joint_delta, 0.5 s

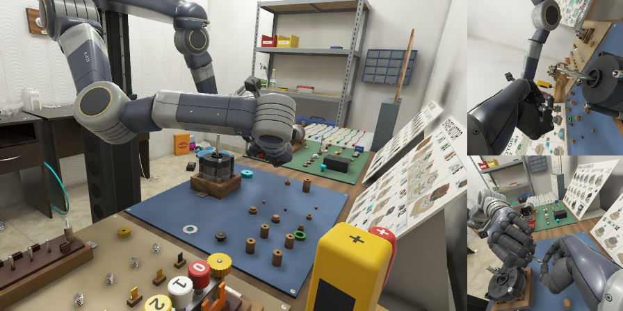R joints 14 56 -49 46 96 -93 -30, 487 -10 127, -69 29 -67, 39 92 0, 0, tips 18 37 107, 19 51 108, 6 44 65, -10 41 58, -21 41 53. L joints 65 24 -88 108 67 -42 -77, 472 -2 149, 65 -36 -67, 2 89 -46, 9, tips 18 -30 106, 18 -64 108, 6 -44 74, -10 -40 66, -21 -39 60. Torso joints 619. Base. Camera 764 -585 332, -49 82 -32, 85 53 6

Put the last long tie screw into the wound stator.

R500500500500500500500501t500504498i501496498m500500500r500500500l501500500 L486501507486505509492501t500500500i500500500m500500500r500500500l500500500 B500500500
